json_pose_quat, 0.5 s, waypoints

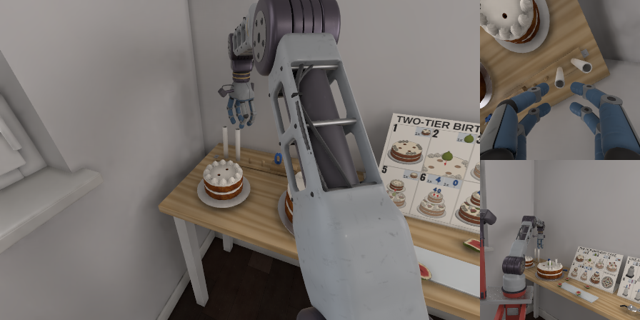R 984 -172 181, 0 0 -100, 98 21 0, 32, tips 18 -24 147, 18 24 147, -18 24 147, -18 -24 146. Base. Head -26 34. Camera 323 152 507, 74 -36 -57, -43 -90 0
{"arm": {"position": [0.984, -0.172, 0.181], "rotation": [0.002, 0.630, 0.777, -0.001], "gripper": 0.032, "thumb": [0.018, -0.024, 0.147], "index": [0.018, 0.024, 0.147], "middle": [-0.018, 0.024, 0.147], "ring": [-0.018, -0.024, 0.146]}, "base": [0.000, 0.000, 0.000], "head": [-0.449, 0.602]}

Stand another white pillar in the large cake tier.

{"arm": {"position": [0.984, -0.173, 0.151], "rotation": [-0.001, 0.629, 0.777, 0.001], "thumb": [0.018, -0.023, 0.147], "middle": [-0.018, 0.022, 0.146], "ring": [-0.018, -0.024, 0.147]}}
